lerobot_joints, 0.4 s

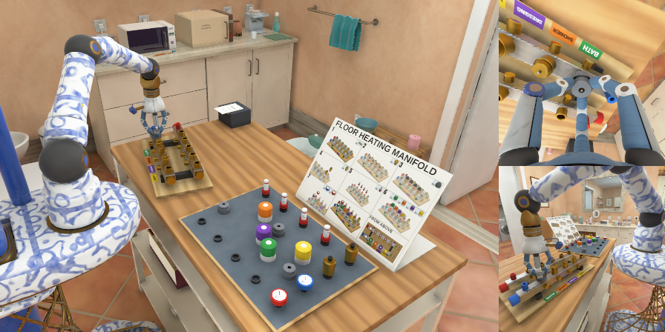R joints -62 49 -27 77 24 60 -44, 443 408 105, -1 1 -100, 26 97 1, 27, tips 0 -22 146, 19 11 146, -18 10 146. Torso joints 592. Base. Camera -25 -960 801, 47 71 -52, 84 -55 1
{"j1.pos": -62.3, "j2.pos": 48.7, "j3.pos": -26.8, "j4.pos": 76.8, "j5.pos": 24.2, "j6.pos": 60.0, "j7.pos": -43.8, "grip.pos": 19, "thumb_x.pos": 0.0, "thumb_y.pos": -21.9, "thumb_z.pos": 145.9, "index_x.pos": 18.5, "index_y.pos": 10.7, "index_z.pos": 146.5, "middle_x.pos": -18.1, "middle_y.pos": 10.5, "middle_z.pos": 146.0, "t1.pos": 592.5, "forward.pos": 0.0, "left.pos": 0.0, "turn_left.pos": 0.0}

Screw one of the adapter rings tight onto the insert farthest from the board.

{"j1.pos": -68.4, "j2.pos": 51.5, "j3.pos": -37.6, "j4.pos": 77.2, "j5.pos": 33.9, "j6.pos": 62.4, "j7.pos": 2.0, "grip.pos": 9, "thumb_x.pos": 0.0, "thumb_y.pos": -7.3, "thumb_z.pos": 139.2, "index_x.pos": -2.4, "index_y.pos": -1.3, "index_z.pos": 134.5, "middle_x.pos": 1.0, "middle_y.pos": -0.6, "middle_z.pos": 135.0, "t1.pos": 592.1, "forward.pos": 0.0, "left.pos": 0.0, "turn_left.pos": 0.0}
